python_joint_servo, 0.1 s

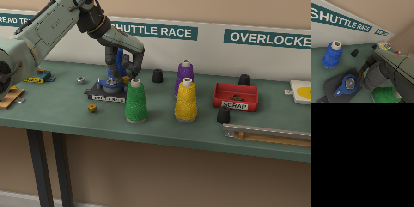R joints -11 12 91 -28 -78 50, 640 30 61, 0 0 -100, 78 -63 0, 6, tips 18 38 148, 22 73 150, 8 54 76, -13 51 67. Torso joints 687. Camera -157 -558 546, 74 45 -50, 53 -85 1
arm.servo_j([-0.200, 0.204, 1.592, -0.493, -1.368, 0.872])
arm.gripper.move(0.006)
arm.move_thumb(0.018, 0.038, 0.148)
arm.move_index(0.022, 0.073, 0.150)
arm.move_middle(0.008, 0.054, 0.076)
arm.move_ring(-0.013, 0.051, 0.067)
torso.move(0.687)

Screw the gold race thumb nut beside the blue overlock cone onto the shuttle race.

arm.servo_j([-0.202, 0.206, 1.590, -0.496, -1.373, 0.872])
arm.gripper.move(0.000)
arm.move_thumb(0.023, 0.055, 0.144)
arm.move_index(0.024, 0.056, 0.145)
arm.move_middle(0.008, 0.054, 0.075)
arm.move_ring(-0.013, 0.051, 0.068)
